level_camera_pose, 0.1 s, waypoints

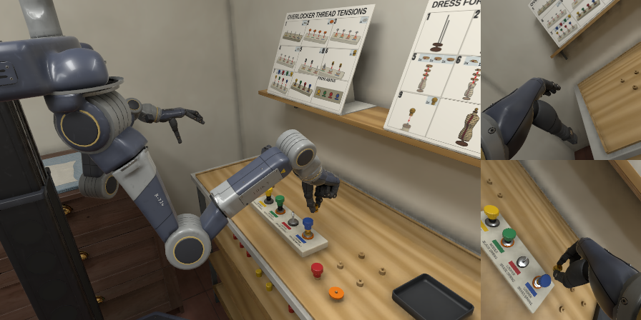R 162 470 717, 0 100 0, 68 0 73, 2, tips 15 35 124, 16 59 125, 6 45 63, -10 42 56, -22 42 51. L -231 388 1187, 45 87 21, -78 50 -37, 96, tips 15 12 123, 21 -106 124, 4 -106 125, -13 -107 122, -28 -104 102. Base. Camera 589, -3 41 91, 100 8 0
R541618429500600500568500573002t500500500i500500500m500500500r500500500l500500500 L442597547545587521422550463096t500500500i500500500m500500500r500500500l500500500 B500500500

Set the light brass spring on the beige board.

R556625416500600500568500573000t501513496i502488496m500500501r500499501l501499501 L442597547544587521421549463096
